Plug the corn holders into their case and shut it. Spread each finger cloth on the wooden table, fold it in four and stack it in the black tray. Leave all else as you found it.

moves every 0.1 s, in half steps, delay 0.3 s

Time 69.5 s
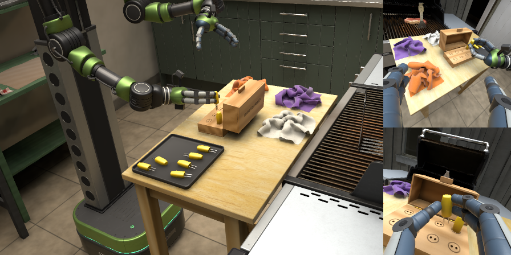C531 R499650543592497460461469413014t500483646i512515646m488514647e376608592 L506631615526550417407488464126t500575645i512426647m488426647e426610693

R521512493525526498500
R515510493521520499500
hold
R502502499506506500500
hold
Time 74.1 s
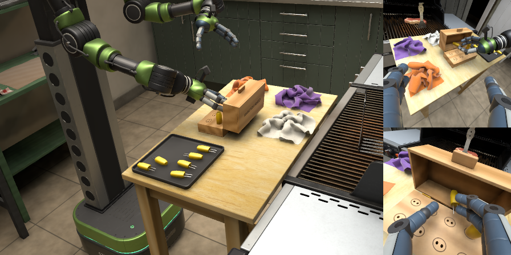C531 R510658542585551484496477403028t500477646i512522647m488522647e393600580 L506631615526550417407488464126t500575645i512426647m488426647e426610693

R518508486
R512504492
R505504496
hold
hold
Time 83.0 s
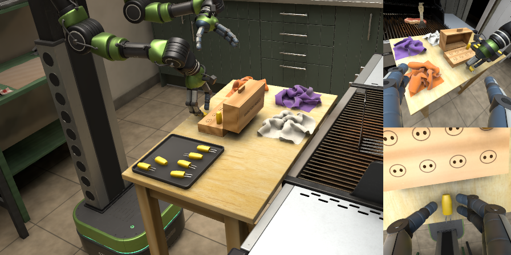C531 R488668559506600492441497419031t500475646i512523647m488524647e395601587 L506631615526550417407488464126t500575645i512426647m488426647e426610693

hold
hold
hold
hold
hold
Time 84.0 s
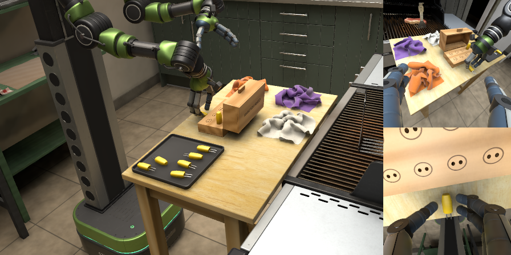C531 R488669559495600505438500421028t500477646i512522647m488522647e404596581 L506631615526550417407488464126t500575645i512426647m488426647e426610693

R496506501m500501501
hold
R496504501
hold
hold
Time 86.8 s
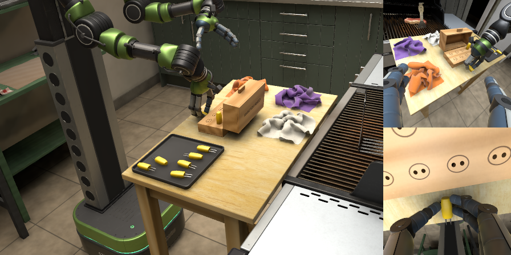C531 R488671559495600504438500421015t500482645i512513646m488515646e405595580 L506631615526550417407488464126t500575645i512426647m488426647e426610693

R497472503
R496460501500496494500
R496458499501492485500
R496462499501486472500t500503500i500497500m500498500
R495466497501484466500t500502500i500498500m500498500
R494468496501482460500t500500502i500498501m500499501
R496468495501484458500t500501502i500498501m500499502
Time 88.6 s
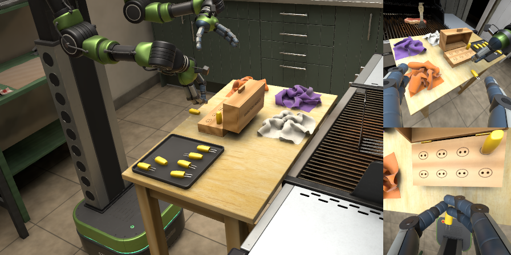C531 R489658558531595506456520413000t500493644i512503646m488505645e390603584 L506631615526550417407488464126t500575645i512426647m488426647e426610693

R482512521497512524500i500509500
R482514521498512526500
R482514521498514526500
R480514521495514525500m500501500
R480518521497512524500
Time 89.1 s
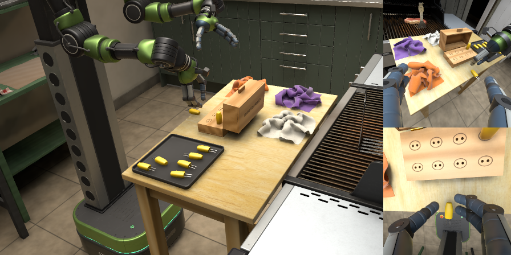C531 R486660561520598503448514416027t500477645i512521646m488521646e390603586 L506631615526550417407488464126t500575645i512426647m488426647e426610693

R479522520498510520500
R482524514498506513500
R487522511
R491514505
hold
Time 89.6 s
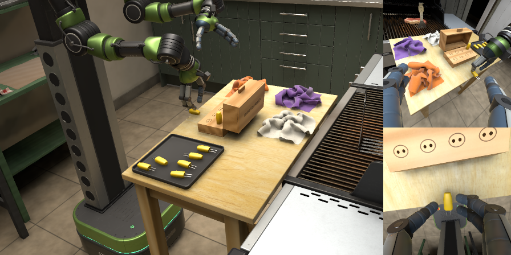C531 R482664565503600501439502420030t500476645i512523647m488523646e391603588 L506631615526550417407488464126t500575645i512426647m488426647e426610693

R496502501
hold
hold
R498506501
R498512501
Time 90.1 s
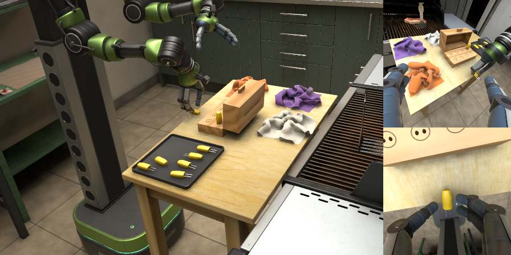C531 R480667566500600500438500421030t500476645i512523647m488523646e391603588 L506631615526550417407488464126t500575645i512426647m488426647e426610693

R498516501
R498516501
R500512500
R498510501
R498506501
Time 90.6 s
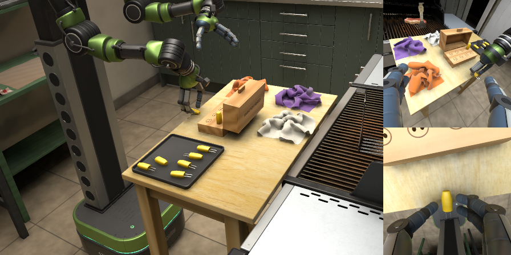C531 R480669566500600500438500421030t500476645i512523647m488523646e391603588 L506631615526550417407488464126t500575645i512426647m488426647e426610693

R498504501
R498502501
hold
hold
Rt500504500i500496500m500496500
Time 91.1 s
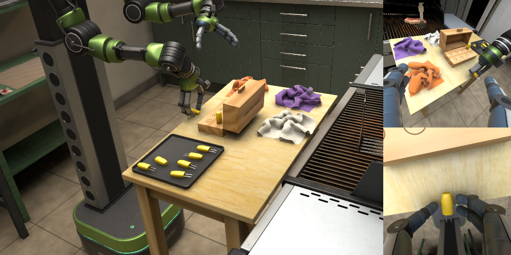C531 R480671566500600500438500421030t500476645i512523647m488523646e392603588 L506631615526550417407488464126t500575645i512426647m488426647e426610693

Rt500505500i500495500m500495500
Ri500495500
Rt500505500i500495500m500495500
Rt500505500i500495500m500495500
Rt500505500i500495500m500495500
Rt500502499i500499499m500499499
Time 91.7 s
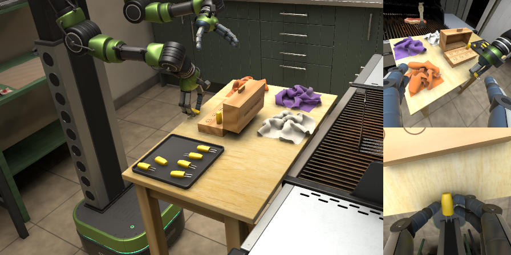C531 R480671566500600500438500421021t500481645i512518647m488518646e392603588 L506631615526550417407488464126t500575645i512426647m488426647e426610693

Rt500506497i500496498m500496498
Rt500510496i500493497m500493497
Rt500510496i500492497m500492497
hold
Ri500491497m500492497
hold
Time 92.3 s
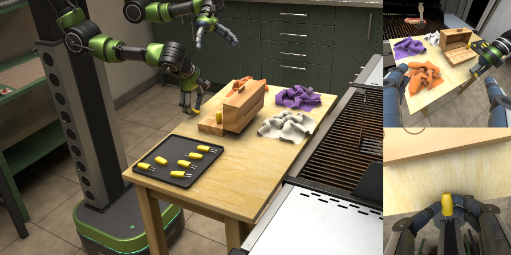C531 R480671566500600500438500421015t500484645i512516646m488516646e392603588 L506631615526550417407488464126t500575645i512426647m488426647e426610693

hold
R510492492
R520484485
R529476480501498496500
R529472480501494491500
R522468482503488482500
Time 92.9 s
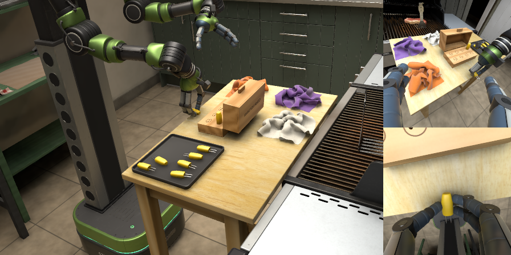C531 R481671565500600500438500421015t500484645i512516646m488516646e392603588 L506631615526550417407488464126t500575645i512426647m488426647e426610693

R513468487503482472500
R505468490503480465500
R503468491504480461500
R503468489501480460500
R505470490501482458500
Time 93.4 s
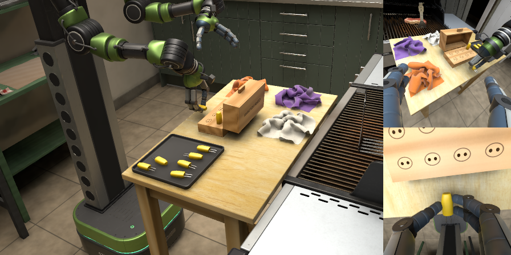C531 R487665562511599502445508417015t500484645i512516646m488516646e394601585 L507631615526550417407488464126t500575645i512426647m488426647e426610693

R506472487498484456500
R506472487498488456500
R506474485498490456500
R506474485496492455500
R506478485494494456500
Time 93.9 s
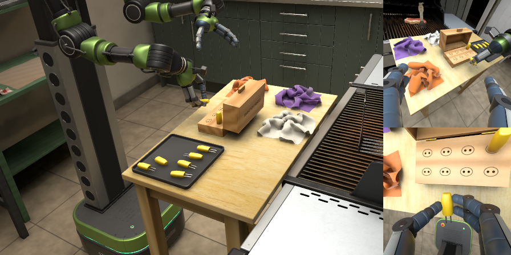C531 R489659559539592505461522411015t500484645i512516646m488516646e387604586 L506631615526550417407488464126t500575645i512426647m488426647e426610693

R508480485493496454500
R510480484491500454500
R510482484489502455500
R510484484488506456500
R510486484486508456500
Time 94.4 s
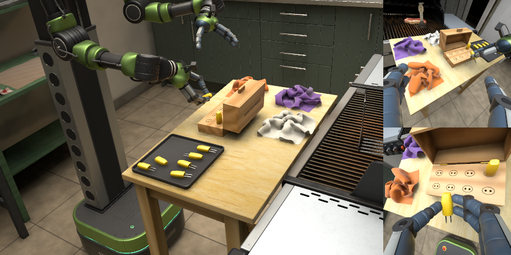C531 R491654556568573505475530408015t500484645i512516646m488516646e380606588 L506631615526550417407488464126t500575645i512426647m488426647e426610693

R511488484484510459500
R513488481482512459500
R513492481481516462500
R515496480479520463500
R515500482478522465500
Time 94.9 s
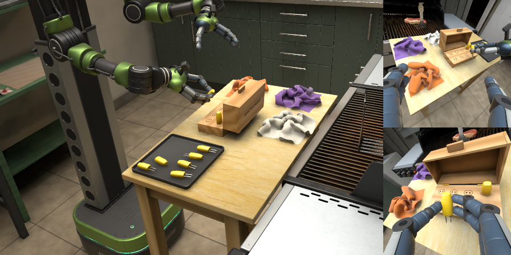C531 R495650552587549494479527406015t500484645i512516646m488516646e376607590 L506631615526550417407488464126t500575645i512426647m488426647e426610693

R517500482475524468500
R517504482474526473500
R518506479473528475500
R521510480472528478500
R521514480471530482500
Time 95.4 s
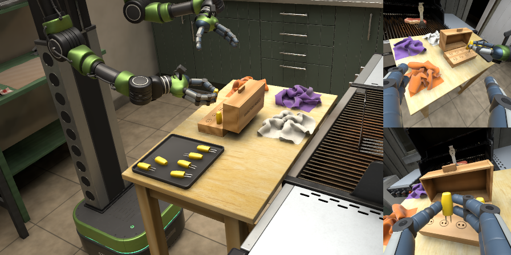C531 R498649548594526477471519406015t500484645i512516646m488516646e375608591 L506631615526550417407488464126t500575645i512426647m488426647e426610693

R522518482470530487500
R520518483472528490500
R517516486477524495500
R511516490482518497500
R506518494489512499500
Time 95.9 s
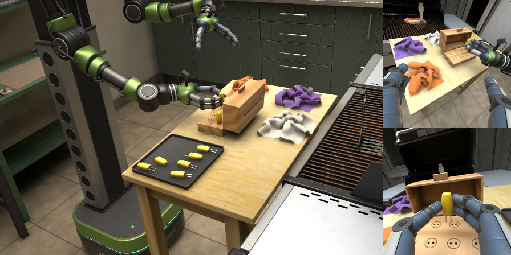C531 R503652543589506454454506411015t500484645i512516646m488516646e380607591 L506631615526550417407488464126t500575645i512426647m488426647e426610693

R501518497
hold
hold
hold
hold
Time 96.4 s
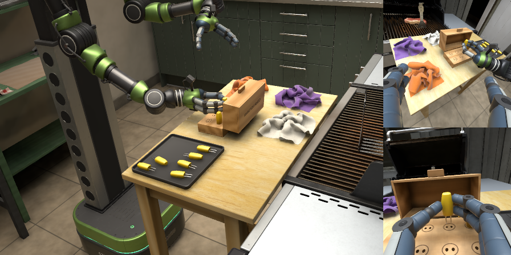C531 R505656541584499445445498416015t500484645i512516646m488516646e387605589 L506631615526550417407488464126t500575645i512426647m488426647e426610693

R499500503
R499502503
R499504503
hold
R496502501
R496500501
hold
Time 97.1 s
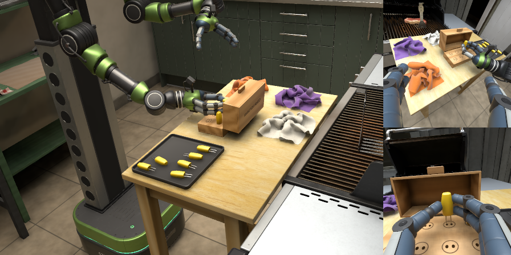C531 R505657541584500445445498416015t500484645i512516646m488516646e388604588 L506631615526550417407488464126t500575645i512426647m488426647e426610693

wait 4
R497500499
R497502499
hold
R496502501
R496502501
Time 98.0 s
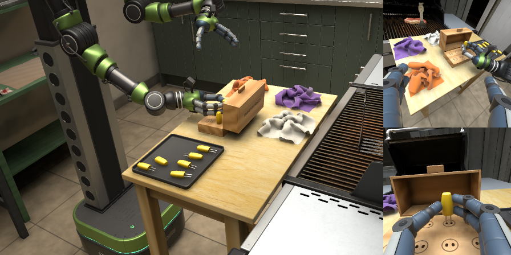C531 R505657541584500445445498416015t500484645i512516646m488516646e388604588 L506631615526550417407488464126t500575645i512426647m488426647e426610693

R498502501
hold
hold
hold
R498502501
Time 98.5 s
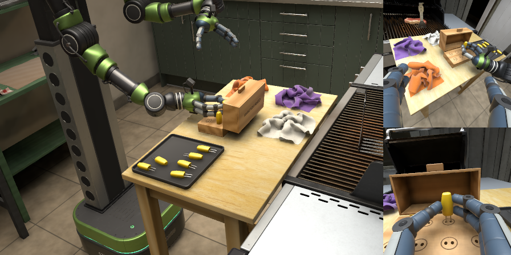C531 R505658541584499445445498416015t500484645i512516646m488516646e388604588 L506631615526550417407488464126t500575645i512426647m488426647e426610693

R496504501
R496508501
R498508501
R498508501
R498508501
hold
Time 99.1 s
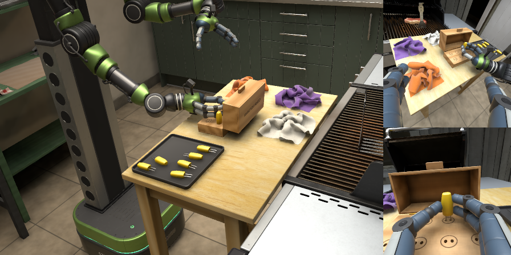C531 R505659541584500445445498416015t500484645i512516646m488516646e390604587 L506631615526550417407488464126t500575645i512426647m488426647e426610693

hold
hold
hold
Rt500504499i500495499m500496499
Rt500499500i500499500m500499500
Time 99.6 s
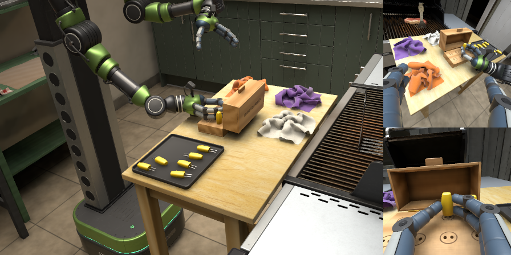C531 R505661541584500445445498416015t500484645i512516646m488516646e392603586 L506631615526550417407488464126t500575645i512426647m488426647e426610693

Rt500499500i500501500m500502500
Rt500498500i500503500m500503500
hold
hold
hold
hold
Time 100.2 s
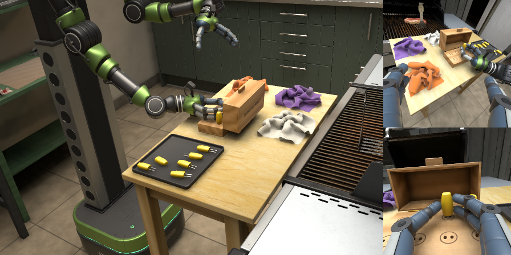C531 R505661541584500445445498416019t500482645i512518647m488518646e392602586 L506631615526550417407488464126t500575645i512426647m488426647e426610693

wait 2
R488498508
R480496515
R469492521t500499500
R461484523i500501500
R457478523504494499500t500498500
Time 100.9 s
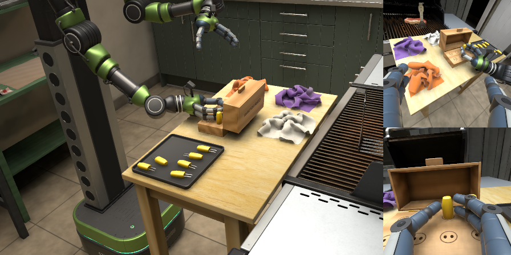C531 R504661541584500445445498416021t500481645i512519647m488519646e391603586 L506631615526550417407488464126t500575645i512426647m488426647e426610693

R452474520510488497500m500501500
R443472506518480496500
R434474492523472501500
R424476472525468506500
R413480459528468514500
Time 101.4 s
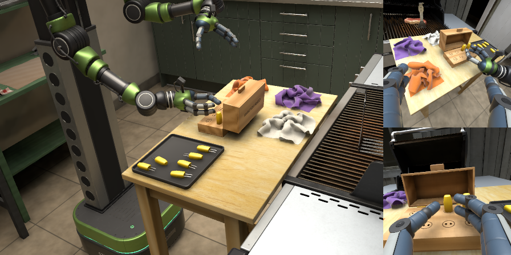C531 R497657546586501449448501414023t500479645i512520647m488520646e379607593 L506631615526550417407488464126t500575645i512426647m488426647e426610693

R403484448526470521500
R399488443524472528500
R398492439522476535500
R401492436521480537500
R405494434519484540500
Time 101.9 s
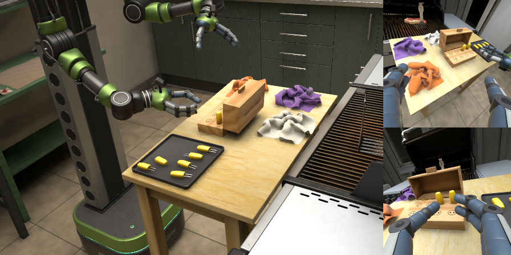C531 R480653539594516470467515407024t500479645i512520647m488520646e368609595 L506631615526550417407488464126t500575645i512426647m488426647e426610693

R409496435520488542500
R414498438519492544500
R419500440517496545500
R425502445515498546500
R432504447515502546500
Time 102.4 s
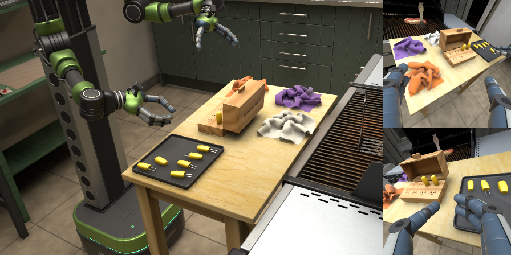C531 R458653525587547487474522406024t500479645i512520647m488520646e366609590 L506631615526550417407488464126t500575645i512426647m488426647e426610693

R438504451514504544500
R443506455512506544500
R449506460512508544500
R455506464511510545500
R458508469511514545500
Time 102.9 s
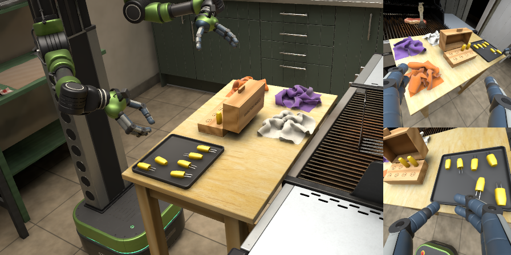C531 R445655515570571493467523408024t500479645i512520647m488520646e367607583 L506631615526550417407488464126t500575645i512426647m488426647e426610693

R463510472511516545500
R469512476511516545500
R474514479510518543500
R479516482509518541500
R482516485509520541500
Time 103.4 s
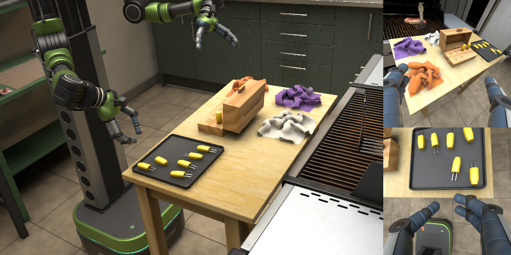C531 R435658508543590495453518414024t500479645i512520647m488520646e370605576 L506631615526550417407488464126t500575645i512426647m488426647e426610693

R488516489509522539500
R492516494508522537500
R495514497506518532500
R497510499504516526500
hold
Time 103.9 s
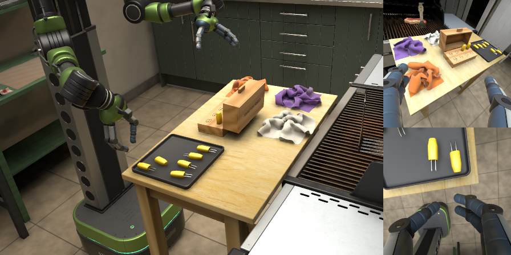C531 R431662504512599498436506423024t500479645i512520647m488520646e375602570 L506631615526550417407488464126t500575645i512426647m488426647e426610693

hold
hold
hold
B501500500
B507501500
